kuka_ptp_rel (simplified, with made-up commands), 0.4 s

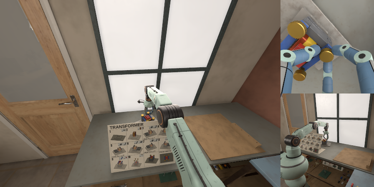R joints -3 66 35 0 76 53, 698 37 104, -1 0 -100, 65 -76 0, 24, tips 0 -22 147, 16 8 147, -16 10 147. Torso joints 321. Base. Camera 57 198 734, 84 -11 -53, -13 -99 0

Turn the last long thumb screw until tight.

PTP_REL {A1 -0.02, A2 -0.15, A3 0.26, A4 -0.01, A5 -0.13, A6 0.02}
GRIP(17.5)
SET_thumb({thumb_x 0.0, thumb_y 29.8, thumb_z -17.4})
SET_index({index_x -34.0, index_y -19.4, index_z -28.1})
SET_middle({middle_x 33.0, middle_y -19.1, middle_z -28.7})
